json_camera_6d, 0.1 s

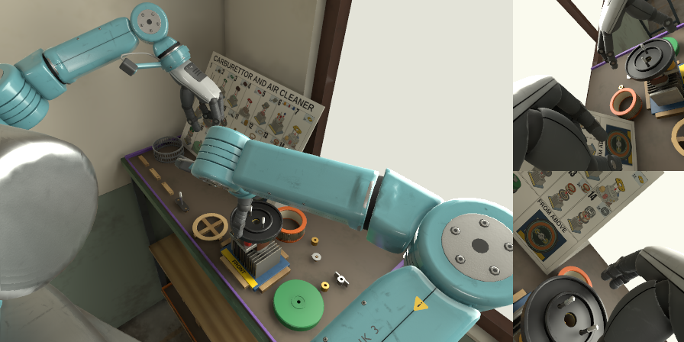R 8 79 612, -2 77 63, 64 -48 60, 96, tips 15 -17 120, 21 111 121, 4 111 123. L -112 -93 698, -3 77 64, -94 -23 24, 10, tips 15 -29 124, 15 -64 125, 6 -44 74. Base. Camera 620, 4 -77 -64
{"right": {"position": [0.008, 0.079, 0.612], "rotation": [-0.768, -0.419, 0.484, 0.640, -0.476, 0.604], "gripper": 0.096, "thumb": [0.015, -0.017, 0.120], "index": [0.021, 0.111, 0.121], "middle": [0.004, 0.111, 0.123]}, "left": {"position": [-0.112, -0.093, 0.698], "rotation": [-0.332, 0.598, -0.730, -0.943, -0.233, 0.239], "gripper": 0.010, "thumb": [0.015, -0.029, 0.124], "index": [0.015, -0.064, 0.125], "middle": [0.006, -0.044, 0.074]}, "base": [0.000, 0.000, 0.000]}

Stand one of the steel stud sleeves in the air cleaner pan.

{"right": {"position": [0.038, 0.080, 0.571], "rotation": [-0.904, -0.293, 0.312, 0.427, -0.566, 0.705], "gripper": 0.096, "thumb": [0.015, -0.018, 0.120], "index": [0.021, 0.111, 0.121], "middle": [0.004, 0.111, 0.122]}, "left": {"position": [-0.114, -0.075, 0.742], "rotation": [-0.299, 0.608, -0.735, -0.954, -0.199, 0.224], "gripper": 0.010, "thumb": [0.015, -0.028, 0.124], "index": [0.015, -0.064, 0.125], "middle": [0.006, -0.044, 0.074]}, "base": [0.000, 0.000, 0.000]}
